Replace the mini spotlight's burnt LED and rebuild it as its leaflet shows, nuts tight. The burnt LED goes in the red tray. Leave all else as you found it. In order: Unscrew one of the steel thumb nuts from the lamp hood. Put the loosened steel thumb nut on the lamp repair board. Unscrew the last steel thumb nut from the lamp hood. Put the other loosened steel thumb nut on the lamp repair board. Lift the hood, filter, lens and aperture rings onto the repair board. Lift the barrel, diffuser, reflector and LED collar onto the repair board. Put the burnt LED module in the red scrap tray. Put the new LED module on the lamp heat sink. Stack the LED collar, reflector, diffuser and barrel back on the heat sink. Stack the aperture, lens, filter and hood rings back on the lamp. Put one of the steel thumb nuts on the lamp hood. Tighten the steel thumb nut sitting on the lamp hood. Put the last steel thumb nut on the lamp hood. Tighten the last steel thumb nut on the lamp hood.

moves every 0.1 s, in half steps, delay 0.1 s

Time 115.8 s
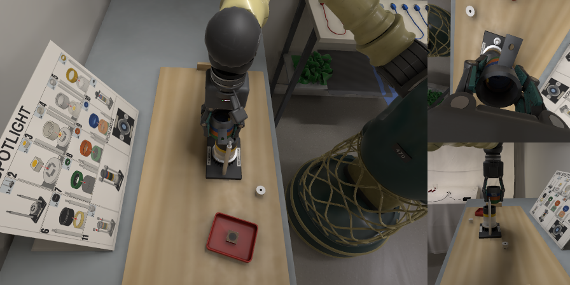C559 R510617334500600500400500501055e551563447

R511500499
R511500499500500500500
R511500499
R513500500
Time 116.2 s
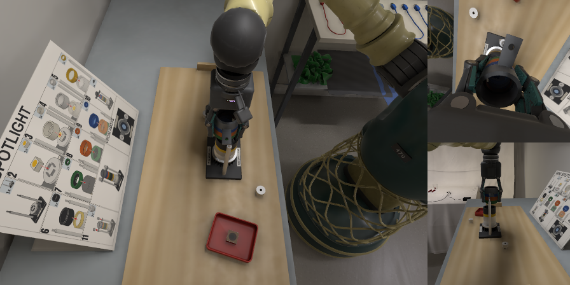C559 R513618334500600500400500502055e552563448

R510502500
R506504499
R501506498
R501508498
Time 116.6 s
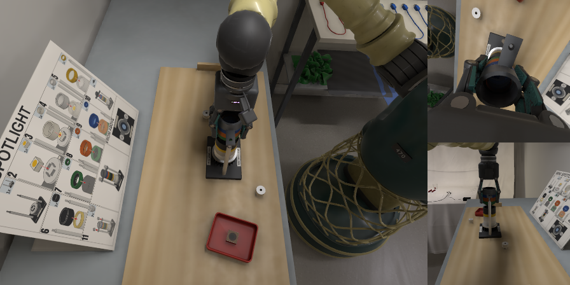C559 R515619334500600500400500502055e552563448

R503510500e495510503
R503510500
R500510500
R500508500
